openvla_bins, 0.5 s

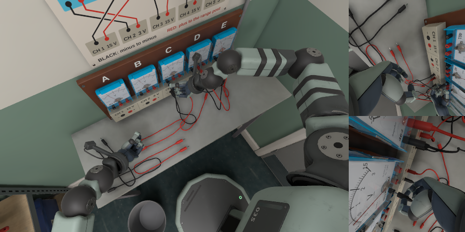R -18 -109 719, -95 1 32, 31 23 92, 1, tips 14 28 90, 16 47 92, 6 37 53, -9 36 47. L -115 61 619, 53 -76 37, 7 -40 -92, 12, tips 14 -22 90, 15 -56 92, 5 -37 62, -8 -33 55. Base. Camera 762, -1 -38 -93

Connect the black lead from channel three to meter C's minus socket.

126 118 129 133 135 128 0 128 129 128 128 127 128 128 128 128 128 128 128 128 128 128 128 128 128 36 128 128 128 128 128 128 128 128 128 128 128 128 128 128 128
